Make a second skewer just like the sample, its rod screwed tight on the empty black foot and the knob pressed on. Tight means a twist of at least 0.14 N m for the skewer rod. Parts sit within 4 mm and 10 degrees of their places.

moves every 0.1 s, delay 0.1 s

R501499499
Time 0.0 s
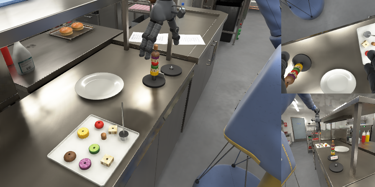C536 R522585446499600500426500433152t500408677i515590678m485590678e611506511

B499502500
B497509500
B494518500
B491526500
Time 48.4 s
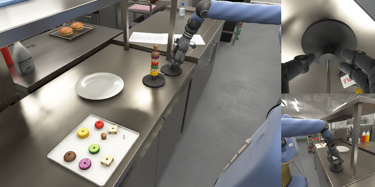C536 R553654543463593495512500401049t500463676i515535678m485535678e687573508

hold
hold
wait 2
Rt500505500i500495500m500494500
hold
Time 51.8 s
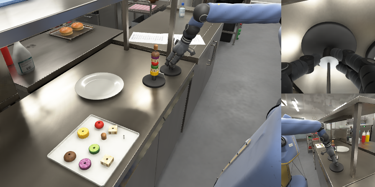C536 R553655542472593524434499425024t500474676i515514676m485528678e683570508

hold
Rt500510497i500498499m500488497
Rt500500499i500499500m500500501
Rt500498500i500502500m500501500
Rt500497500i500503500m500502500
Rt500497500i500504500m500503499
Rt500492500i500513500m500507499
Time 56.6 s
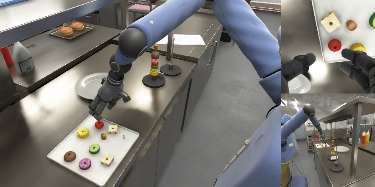C536 R456645414468593516440493420051t500463676i515536678m485536678e565534469

R462501466499499501500e466508475
R465509472499499502500e468512479
R473516482e475515487
R484517493
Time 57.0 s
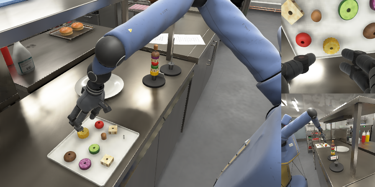C536 R442650404467593514441491420051t500463676i515536678m485536678e551538459

R493513500
R499506501
hold
hold
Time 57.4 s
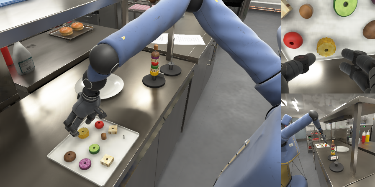C536 R442652405466593514441491420051t500463676i515536678m485536678e549540459

R500499499
R500502500500498500500
R502507501500495500500
R501511502500494500500
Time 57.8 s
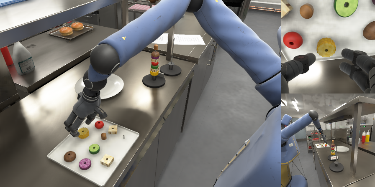C536 R442655405465593513445491417051t500463676i515536678m485536678e550541461

R499513502500496500500
R496513501
R496511500
R497508500
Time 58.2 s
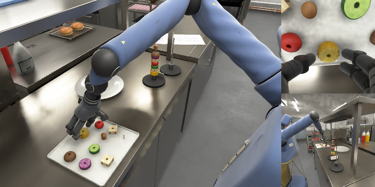C536 R440660406465593512447491416051t500463676i515536678m485536678e548545463

R499503499
hold
hold
hold
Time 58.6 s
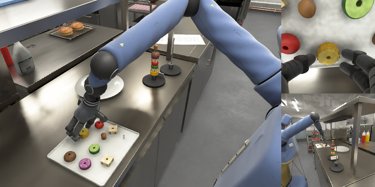C536 R440661406465593512447491416050t500463676i515536678m485536678e548546463

Rt500502501i500498501
hold
Rt500502501
Rt500503501i500498501
Ri500498501
Rt500503501i500498501
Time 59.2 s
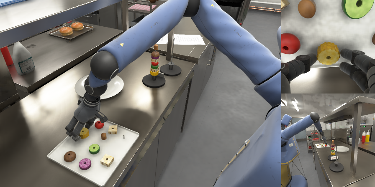C536 R440661406465593512447491416045t500467678i515534680m485536678e548546463

Rt500503501i500498501
Ri500498501
Rt500503501i500498501
Rt500503501i500497501
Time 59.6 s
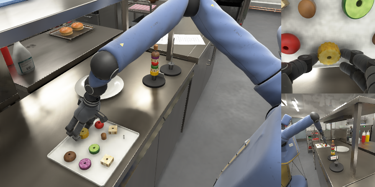C536 R440661406465593512447491416042t500469679i515532681m485536678e548546463

hold
Rt500504500i500496500
R500498499t500505500
R500488500e504493499
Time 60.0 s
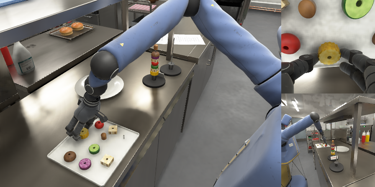C536 R440660406465593512447491416041t500471680i515532682m485536678e548546463

R503477502i500495499e510487500
R512470509e519485507
R521470518e528485516
R529473527e536487524
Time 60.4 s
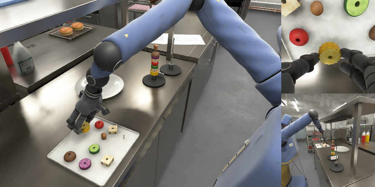C536 R445650411465593512447491416040t500471680i515533682m485536678e556539465

R534478532e540490529
R536482534e542492529
R536482533e544493528
R537482533e544495526
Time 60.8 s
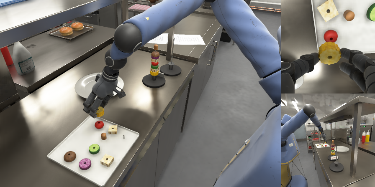C536 R460641425464593512447490416040t500471680i515533682m485536678e575534477

R536482533e546495524
R536482533e546496522
R536483533e547498521
R536482533e548499520
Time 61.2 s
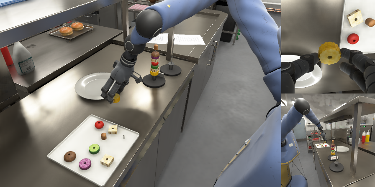C536 R479633442464593512447490416040t500471680i515532682m485536678e596532486

R536482533e549500518
R536482533e549501517
R536481534e550503515
R536482533e550504513
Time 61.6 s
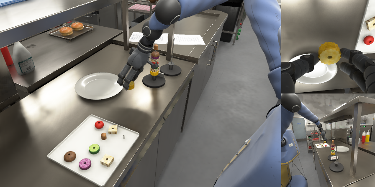C536 R493627454464593512447490416040t500471680i515532682m485536678e618532493

R536483533500501499500e549505511
R536482533e549506509
R536482533e548507508
R536481533e548508506
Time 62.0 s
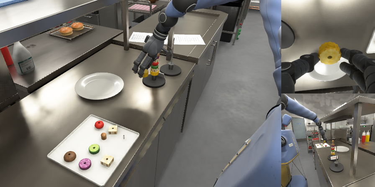C536 R511619471465593511447490416040t500471680i515532682m485536678e640534497

R536481533e546509504
R536482533e545511503
R536482534e543511502
R534482534e541511501
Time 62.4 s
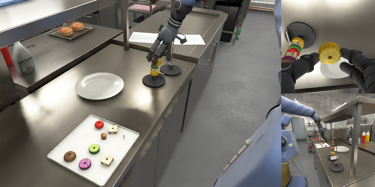C536 R525612484465593511447490416040t500471680i515532682m485536678e661538498

R533483535e538509498
R531484538e537501491
R528484540e533500491
R525484543e526505496
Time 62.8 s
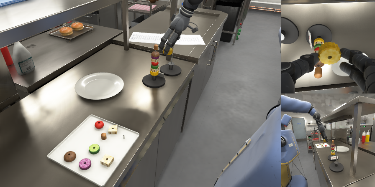C536 R540605503465593511447490416040t500471680i515532682m485536678e677540495

R522487545501501499500e521502495
R519488547e516496491
R517488547e511498494
R515489548e506503500
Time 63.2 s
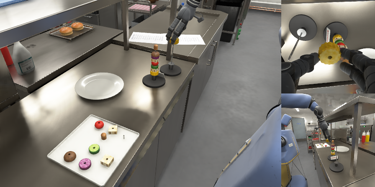C536 R548601521465593511446490416040t500471680i515532682m485536678e684540492

R513490549e501504503
R506493546e494501503
R497494540e487499504
R489496527e484498504
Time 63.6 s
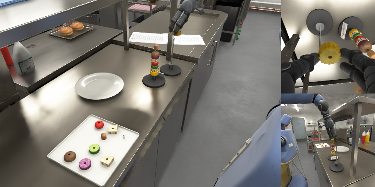C536 R551598543465593511446490416040t500471680i515532682m485536678e681540493

R486498514e485498504
R490499504
hold
hold
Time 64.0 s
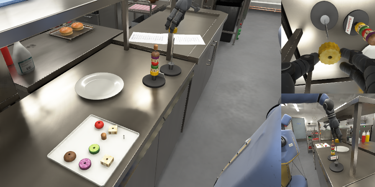C536 R548598545466593512446491416040t500471680i515532682m485536678e677539494

hold
hold
hold
hold
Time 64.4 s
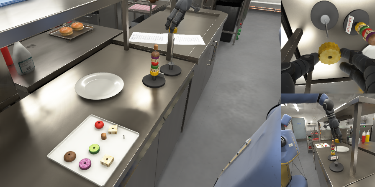C536 R548598545466593512446491416040t500471680i515532682m485536678e677539494

R499498498
hold
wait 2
R505504496
R509511494501500501500
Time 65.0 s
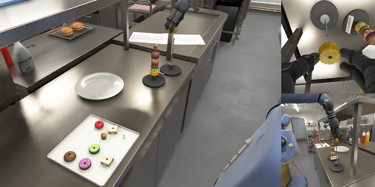C536 R549600545466593512446491416040t500471680i515532682m485536678e678539494

R508515496
R503517498
R499516498
R499516498e502508504
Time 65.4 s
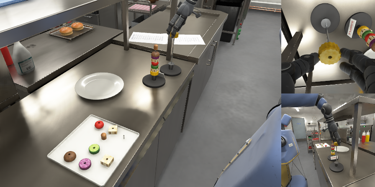C536 R550607544465593513446491416040t500471680i515532682m485536678e681544496

R500521498e504510505
R501529498e506517508
R501538499e507522510
R500543499e507523510
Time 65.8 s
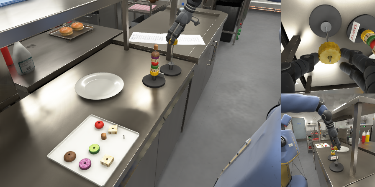C536 R550620544465593513446491416040t500471680i515532682m485536678e683550499

R500544498501500501500e507523510
R500544498
R500541498e505532514
R500537498e504534514
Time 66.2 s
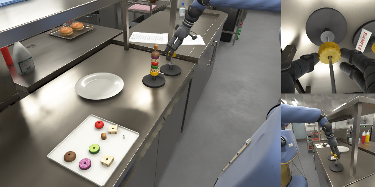C536 R550641544465593513446492416040t500472680i515532682m485536678e685560503

R500527499e503522508
R500516498
R500505497
R500500498
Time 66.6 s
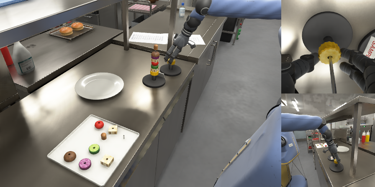C536 R550648544464592514446491416040t500472680i515532682m485536678e686565505

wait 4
Rt500502500i500498500
Rt500501500i500499500
Rt500498500i500502500m500502500
Rt500497500i500503500m500503500
Rt500495499i500504499m500505500
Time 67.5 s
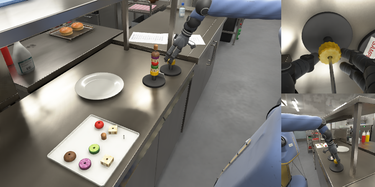C536 R550648544464592513446491416043t500470680i515534682m485537678e686565505

Rt500491498i500506498m500508500
Rt500488497i500506497m500511500
Rt500493498i500503498m500507500
Rt500498498i500500498m500502500
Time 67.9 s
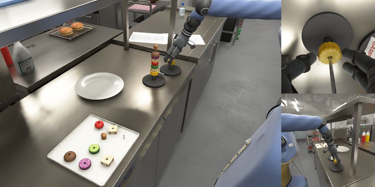C536 R550648544464592513446491416060t500460678i515539679m485546678e686565505

Rm500497500
Ri500498499m500495500
Rt500501500i500499500m500493500
Rm500493500
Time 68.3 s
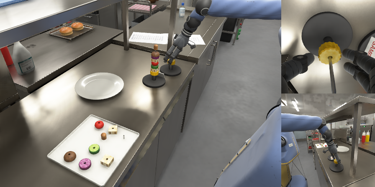C536 R550648544464592513446491416058t500460677i515538678m485543678e686565505

hold
R504495496
R512489491
R521481482
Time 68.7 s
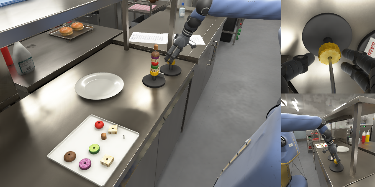C536 R554645542464592514446491416055t500461677i515538678m485538678e688566505

R526476473500501500500
R516481464499502499500e517498492
R495493457499502499500e498490497
R478502452499502499500e482486502
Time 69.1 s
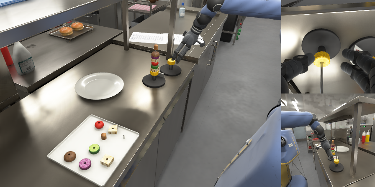C536 R558640529464592514444491418055t500461677i515538678m485538678e694564501

R473505451499502499500e476486504
R475503450499502499500e475487504
R476501450e474486503
R476499449e473484501
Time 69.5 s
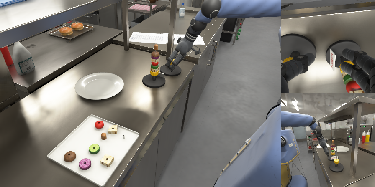C536 R545642505466593515441492419055t500461677i515538678m485538678e683557503

R476499449499500500500e471484501
R476499450e468484500
R475500450499501500500e466483500
R476500450e464483498
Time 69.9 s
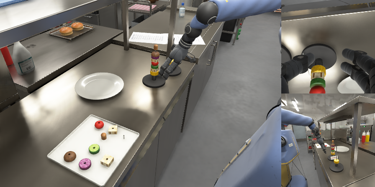C536 R534642484466593515440491420055t500461677i515538678m485538678e667547502

R476500450e462482496
R476499449499500501500e460482494
R476500449e458482493
R476499450499501500500e455483491
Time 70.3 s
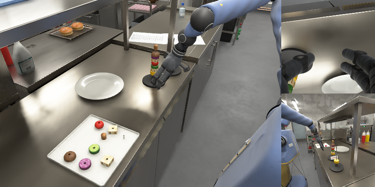C536 R525642466466593515440491421055t500461677i515538678m485538678e647537499

R477500451e454484489
R476500450e454484486
R476499450499500501500e453485483
R476500450e453486482
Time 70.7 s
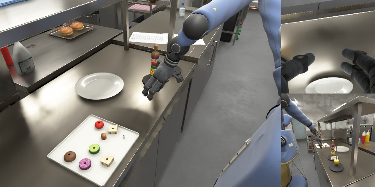C536 R513643442466593515439490422055t500461677i515538678m485538678e625528492

R476500450499501501500e452487479
R476500450e452489477
R476499450e453491474
R476500450499500500500e453491472
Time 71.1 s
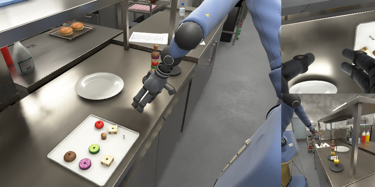C536 R502643421466593515438490422055t500461677i515538678m485538678e603522480

R477500450499501500500e454492470
R476500450e455494469
R476500450e457496467
R476500450e459497466
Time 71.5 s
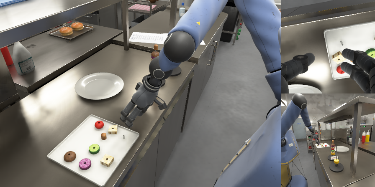C536 R491644400467593515437490423055t500461677i515538678m485538678e583517465

R477500450500501501500e461498465
R476500450e462499463
R476500450e464500462
R476504454499500500500e466503466
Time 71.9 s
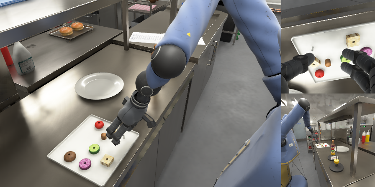C536 R482644382466593516436490424055t500461677i515538678m485538678e566516448

R477511462e467508471
R482516476
R488518491500500501500
R494514500
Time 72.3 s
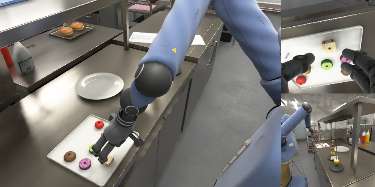C536 R473650371467593516435490424054t500461677i515538678m485538678e554520438

hold
R501500499
hold
hold
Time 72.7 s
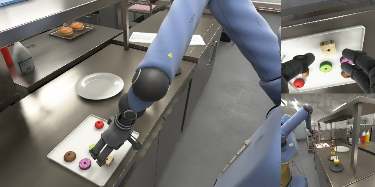C536 R473652371466593515436489424054t500461677i515538678m485538678e553521438

hold
hold
R501500500
hold
R501499500
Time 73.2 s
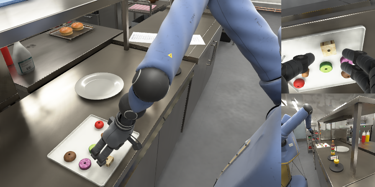C536 R473652371466593515436489424054t500461677i515538678m485538678e553521439

hold
hold
R497505499t500504500i500496500m500496500
R494511500i500498500m500498500
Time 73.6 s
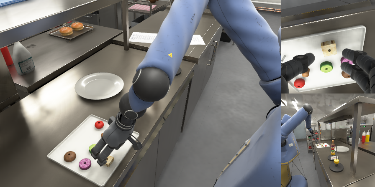C536 R473653372466593515436489424053t500462677i515537678m485537678e552521439

R493514500i500497500m500497500
R495514501t500503500i500498500m500498500
R496512501t500500499e494508502
R497509500e496506502
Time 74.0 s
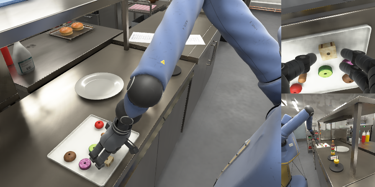C536 R470659372466593515436489424046t500465677i515534678m485534678e548525439

R499505500t500499500e497504502
Re499502503
hold
hold
hold
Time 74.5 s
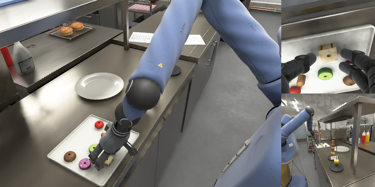C536 R470661373466593515436489424047t500465677i515534678m485534678e548526439

Rt500504501i500497501
Rt500503501
hold
Rt500503501i500498501
Ri500498501
Rt500503501i500498501
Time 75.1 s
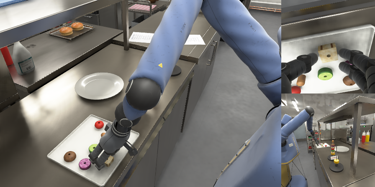C536 R470661373466593515436489424041t500469678i515531680m485534678e548526439

Rt500503501i500498501
Rt500504501i500497501
Rt500505500i500497500
Rt500506499i500496500
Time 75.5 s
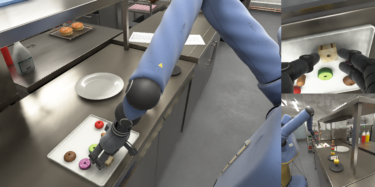C536 R470661373466593515436489424036t500472679i515528681m485534678e548526439

Rt500506499i500496500
Rt500506499
R500497499i500495499
R500488499
